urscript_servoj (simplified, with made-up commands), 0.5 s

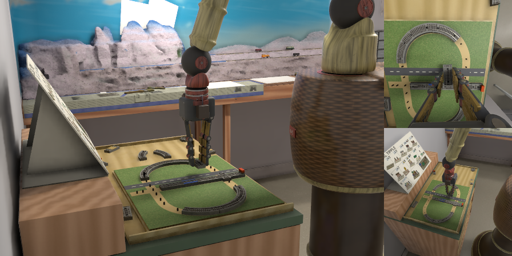R joints -16 24 45 91 -1 20 -94, 517 134 74, 1 -1 -100, -94 -35 0, 23. Torso joints 410. Base. Camera 595 1295 468, -5 -97 -25, -100 6 -3
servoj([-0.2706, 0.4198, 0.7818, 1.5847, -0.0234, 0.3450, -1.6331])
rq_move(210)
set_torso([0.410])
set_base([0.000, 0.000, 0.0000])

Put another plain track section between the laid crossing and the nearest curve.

servoj([-0.4781, 0.3628, 0.8332, 1.6778, -0.0007, 0.2634, -1.4011])
rq_move(226)
set_base([0.000, 0.000, 0.0001])
